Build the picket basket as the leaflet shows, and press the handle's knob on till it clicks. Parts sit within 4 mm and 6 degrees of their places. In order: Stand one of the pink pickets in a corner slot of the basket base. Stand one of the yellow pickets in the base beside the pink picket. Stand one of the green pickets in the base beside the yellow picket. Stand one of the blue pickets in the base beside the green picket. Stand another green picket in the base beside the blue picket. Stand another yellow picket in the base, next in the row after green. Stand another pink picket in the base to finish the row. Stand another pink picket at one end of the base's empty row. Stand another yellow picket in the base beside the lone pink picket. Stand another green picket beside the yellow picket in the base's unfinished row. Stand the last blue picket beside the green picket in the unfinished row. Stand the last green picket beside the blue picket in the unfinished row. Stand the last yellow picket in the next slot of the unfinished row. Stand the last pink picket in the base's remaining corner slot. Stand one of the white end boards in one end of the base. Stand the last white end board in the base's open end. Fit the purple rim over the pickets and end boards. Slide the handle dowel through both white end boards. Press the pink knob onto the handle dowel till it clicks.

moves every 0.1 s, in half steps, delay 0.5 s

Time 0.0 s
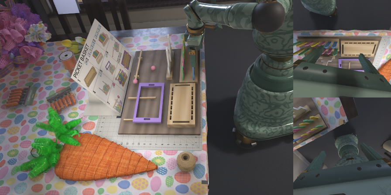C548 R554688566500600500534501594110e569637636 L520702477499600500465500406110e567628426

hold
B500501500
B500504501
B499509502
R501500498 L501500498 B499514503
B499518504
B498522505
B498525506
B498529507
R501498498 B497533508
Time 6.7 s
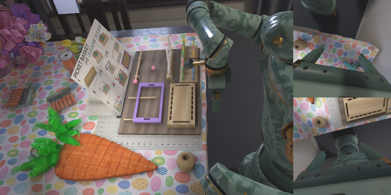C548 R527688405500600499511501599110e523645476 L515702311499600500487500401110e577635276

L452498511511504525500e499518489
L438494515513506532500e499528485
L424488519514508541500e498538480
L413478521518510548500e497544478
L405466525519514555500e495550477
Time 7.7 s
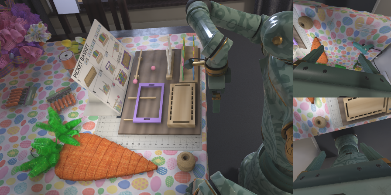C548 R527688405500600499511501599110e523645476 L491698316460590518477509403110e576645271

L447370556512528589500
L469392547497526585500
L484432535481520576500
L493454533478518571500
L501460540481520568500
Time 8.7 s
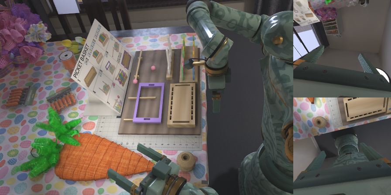C548 R527688405500600499511501599110e523645476 L459655338421487560451455425110e562675266

L560536573472536545500
L558546566470536540500
L555552556470534534500e470500513
L552554547473532529500e470494515
L547552537475530525500e475496513
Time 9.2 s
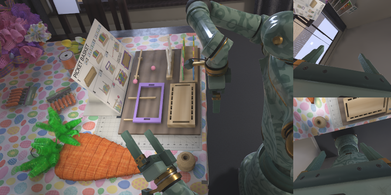C548 R526688405500600499511501599110e523645476 L468653356456468584468419452110e552683269

L540550526476526521500e477498513
L533544520480522516500e482496511
L527534513484518511500e484496509
L518524508489512509500e487496508
L509514505494508504500e492496504
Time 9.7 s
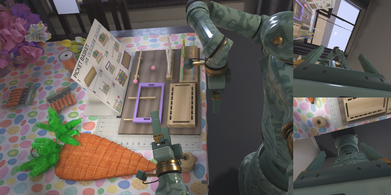C548 R526688405500600499511501599110e523645476 L483667372494483598489402483110e543683273

L506504502497504501500
hold
hold
hold
hold
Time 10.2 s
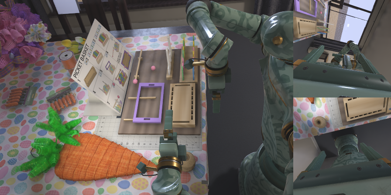C548 R526688405500600499511501599110e523645476 L490677376511499599500400499110e539683275

hold
hold
L502498501
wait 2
R497500527500514500460
R489504558500528500460
R483506583500538500460
R479508592500544500460
R479510599502548501463
R479510599502548501500
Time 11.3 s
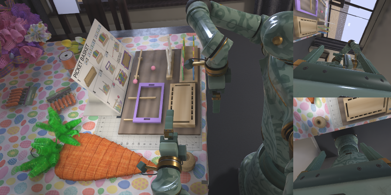C548 R526688405500600499511501599110e523645476 L490677376512500599500400500110e538682275

R479508600502550501500
R479508600502550501500
R477508600502548501500
R477510600501548498500
R477508600502548501500
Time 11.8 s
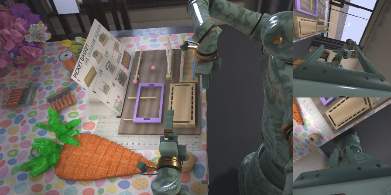C548 R522690426500600499546501589024e529648497 L490677376512500599500400500110e538682275

R479508600502548501500
R479508600502550501500
R477510600502550501500
R477510600502548501500
R478512598502548501500
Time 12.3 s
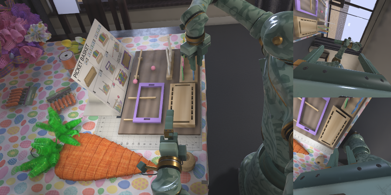C548 R516693453500600499581500559024e543654518 L490677376512500599500400500110e538682275

R480524590502544501500
R483540576502536501500
R487560551502524501500
R493574527502514501500
R498568512
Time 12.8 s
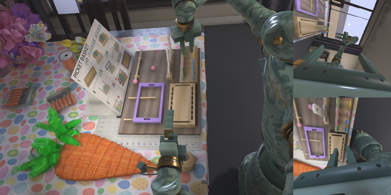C548 R509696481500600499598500517024e559659530 L490677376512500599500400500110e538682275

R501550504
R502526501
hold
hold
R501498498
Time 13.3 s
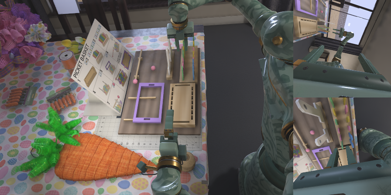C548 R506709498500600500599500488024e566666535 L490677376512500599500400500110e538682275

R501502498
R500520500
R497536501
R497546501
R497548501
R500548500
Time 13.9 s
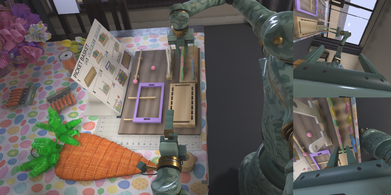C548 R506716498500600500599500488024e567669536 L490677376512500599500400500110e538682275

R500548500
R499544502
R497534501
R500518500
hold
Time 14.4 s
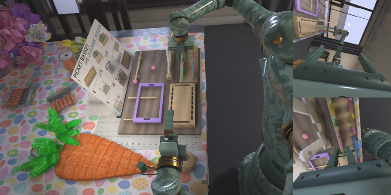C548 R505726499500600500599500488024e566673536 L490677376512500599500400500110e538682275

hold
R500498500500500500476
hold
hold
hold
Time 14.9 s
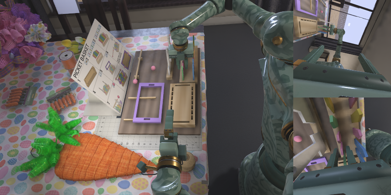C548 R504736499500600500599500488024e566677536 L490677376512500599500400500110e538682275

hold
hold
R502480501
R502456501
R501438498
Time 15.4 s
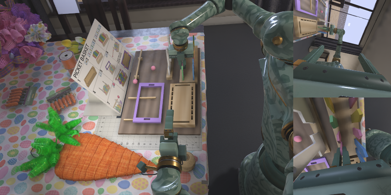C548 R504736499500600500599500488005e566677536 L490677376512500599500400500110e538682275

R501426498
R499414497
R496410492
R489418477
R478436459
R468460439
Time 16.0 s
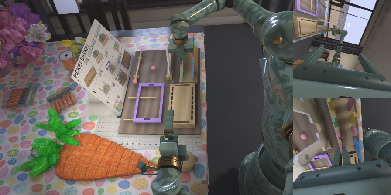C548 R504726499500600500599500488005e566674536 L490677376512500599500400500110e538682275

R460482423
R457502420
R459522427
R470546446
R480564466
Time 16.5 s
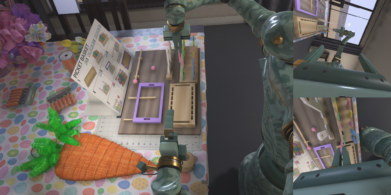C548 R501705492500600500599500488005e560665532 L490677376512500599500400500110e538682275

R490578486
R497582501
R502568507
R503546505
R504522501
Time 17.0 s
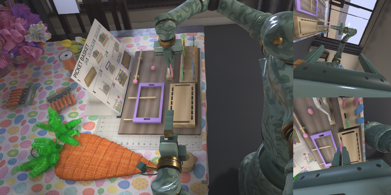C548 R491711474501600501599500488005e544665522 L490677376512500599500400500110e538682275

hold
R502500501
hold
R500500500500500500506
R497504501
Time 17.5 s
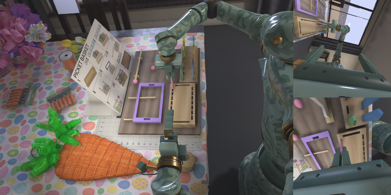C548 R490729474500600500599500488005e542675522 L490677376512500599500400500110e538682275

R497510501
R497514501
R500518500
R500522500
R502522501
R502514501
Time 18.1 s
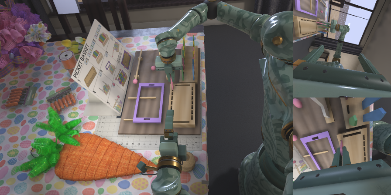C548 R489730474500600500599500488005e542676522 L490677376512500599500400500110e538682275

hold
hold
hold
R500502500500500500519
hold
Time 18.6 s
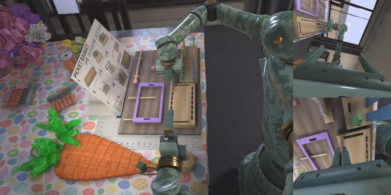C548 R489735474500600500599500488005e542678522 L490677376512500599500400500110e538682275

hold
hold
R502480501
R502452501
R504430501
R511422504
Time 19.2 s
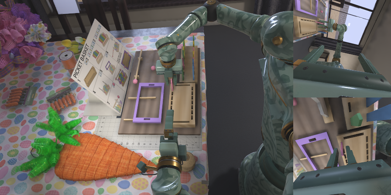C548 R489736474500600500599500488024e542679522 L490677376512500599500400500110e538682275

R528434511
R552460522
R571482534
R584492545
R585498560
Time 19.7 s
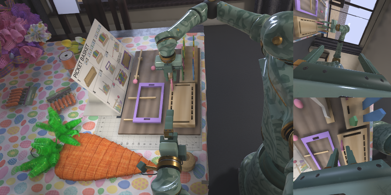C548 R489727474500600500599500488024e543674522 L490677376512500599500400500110e538682275

R573500577
R553500592
R536500601
R524502599
R517508594
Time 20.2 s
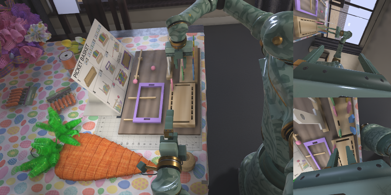C548 R504717481499600500599501488024e556670531 L490677376512500599500400500110e538682275

R513520574
R509534543
R504532518
R502516507
hold
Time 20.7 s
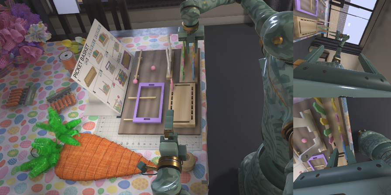C548 R517717505499600500599501488024e580673539 L490677376512500599500400500110e538682275

hold
hold
R501516498
R501534498
R500544500
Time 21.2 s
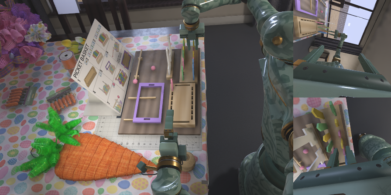C548 R519723516500600500599500488024e587675540 L490677376512500599500400500110e538682275

R502544501
R503538499
R503530499
R500516500
hold
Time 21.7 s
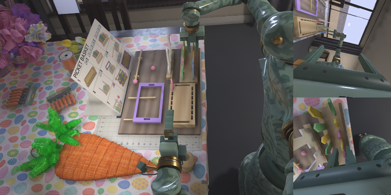C548 R519728516500600500599500488024e587676540 L490677376512500599500400500110e538682275

hold
R503498499500500500476
hold
hold
R500500500
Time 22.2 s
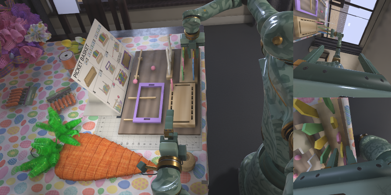C548 R519736516500600500599500488024e587677540 L490677376512500599500400500110e538682275

hold
hold
R500476500
R500452500
R502430501
R501416498
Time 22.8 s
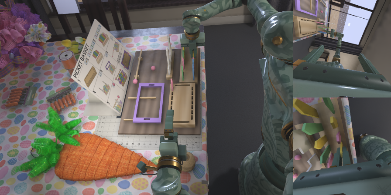C548 R519736516500600500599500488005e587677540 L490677376512500599500400500110e538682275

R498404493
R498404482
R494422460
R488444435
R484470415e444474490
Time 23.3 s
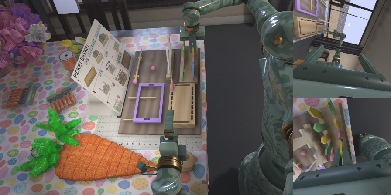C548 R519725516500600500599500488005e587676540 L490677376512500599500400500110e538682275

R480488403
R471496399
R461500402
R446502410
R433502416
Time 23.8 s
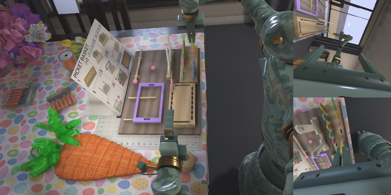C548 R517705505500600500599500488005e579671539 L490677376512500599500400500110e538682275

R426508426
R422516436
R434538450
R452560467
R473580487
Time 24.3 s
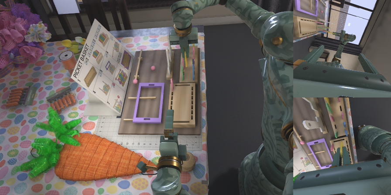C548 R506704480501600501599499488005e557666531 L490677376512500599500400500110e538682275

R489590501
R498580506
R500556506
R501528504
hold
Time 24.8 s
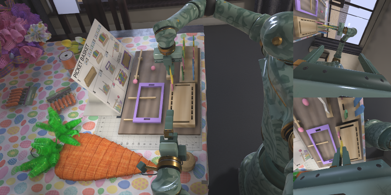C548 R490713466501600501599499488005e538668518 L490677376512500599500400500110e538682275

R502500501
hold
R500500500500498500506
R500506500
R498512499
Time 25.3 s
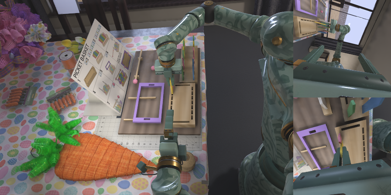C548 R489729467500600500599500488005e538677518 L490677376512500599500400500110e538682275

R498516499
R501516498
R503520499
R502522501
R502514501
R500504500
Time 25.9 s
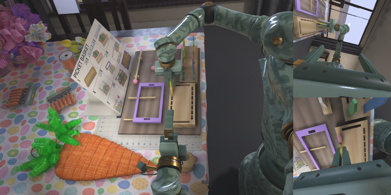C548 R488731467500600500599500489005e538678518 L490677376512500599500400500110e538682275

hold
hold
R500502500499500502519
hold
hold
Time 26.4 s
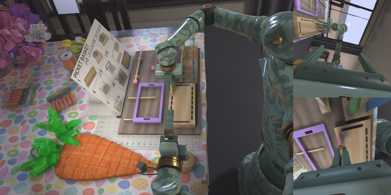C548 R488735467500600500599500489005e538681518 L490677376512500599500400500110e538682275

hold
R502494501
R502474501
R502448501
R503430503
R506426506
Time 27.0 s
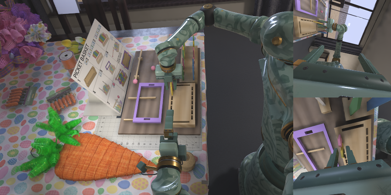C548 R488736467500600500599500489024e538681518 L490677376512500599500400500110e538682275

R514442522
R525462538501500498500
R540482556
R548494569
R550502572
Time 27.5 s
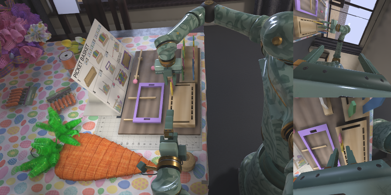C548 R489726467499600500599501489024e539676519 L490677376512500599500400500110e538682275

R546508564
R531518544
R517524525
R508518509
hold
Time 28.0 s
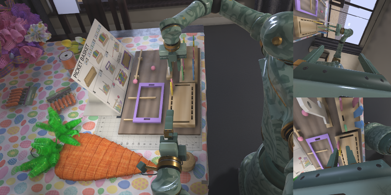C548 R497717479500600500599500489024e549671527 L490677376512500599500400500110e538682275

R502500501500502500500
hold
hold
R500518500
R500540500
